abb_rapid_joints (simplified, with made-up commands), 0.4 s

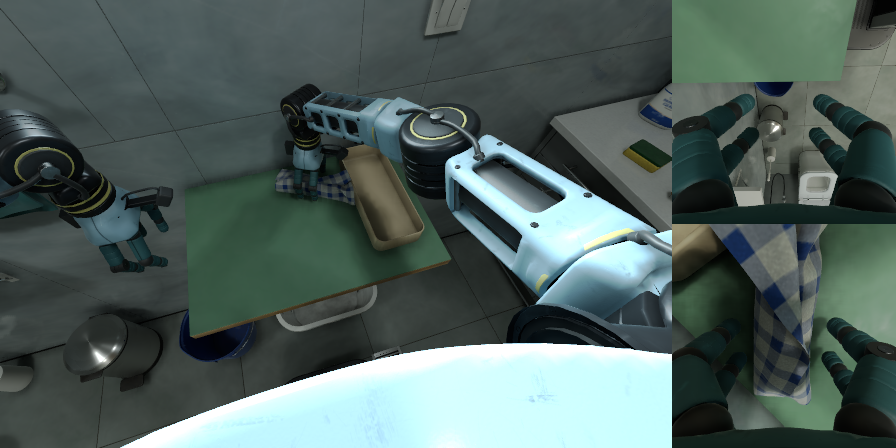R joints 77 1 -105 33 -84 72 58, 598 -86 881, -1 0 -100, -90 44 0, 78, tips 19 -47 131, 19 47 131, -19 47 131, -19 -47 131. L joints 98 62 -103 119 -90 83 -124, 417 230 1022, 0 0 -100, -100 0 0, 52, tips 19 34 131, 19 -34 131, -19 -34 131, -19 34 131. Torso joints 776. Base. Camera 120 -17 1460, 50 -14 -86, -27 -96 0
T_ROB_R: MoveAbsJ [77.5,1.4,-104.7,32.7,-84.2,71.6,58.3], v10, fine, tool0;
T_ROB_R: g_MoveTo 77.6;
T_ROB_R: Set_thumb [18.6,-46.9,131.4];
T_ROB_R: Set_index [18.6,46.9,131.3];
T_ROB_R: Set_middle [-18.6,46.9,130.8];
T_ROB_R: Set_ring [-18.6,-47.0,131.1];
T_ROB_L: MoveAbsJ [98.3,62.1,-103.0,119.1,-89.8,83.0,-123.5], v10, fine, tool0;
T_ROB_L: g_MoveTo 51.9;
T_ROB_L: Set_thumb [18.7,34.1,131.2];
T_ROB_L: Set_index [18.6,-34.1,130.8];
T_ROB_L: Set_middle [-18.6,-33.6,130.7];
T_ROB_L: Set_ring [-18.6,34.1,131.3];
Set_torso [775.9];
Set_base [0.0,0.0,0.0];

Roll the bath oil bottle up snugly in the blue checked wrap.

T_ROB_R: MoveAbsJ [76.0,-0.3,-104.7,29.3,-84.3,70.8,56.8], v40, fine, tool0;
T_ROB_R: g_MoveTo 78.0;
T_ROB_R: Set_thumb [18.6,-46.6,131.3];
T_ROB_R: Set_index [18.6,46.5,131.0];
T_ROB_R: Set_middle [-18.6,47.3,130.8];
T_ROB_R: Set_ring [-18.6,-47.3,131.1];
T_ROB_L: Set_thumb [18.7,33.6,131.2];
T_ROB_L: Set_index [18.6,-34.2,130.8];
T_ROB_L: Set_middle [-18.6,-34.4,130.8];
T_ROB_L: Set_ring [-18.6,34.0,131.4];
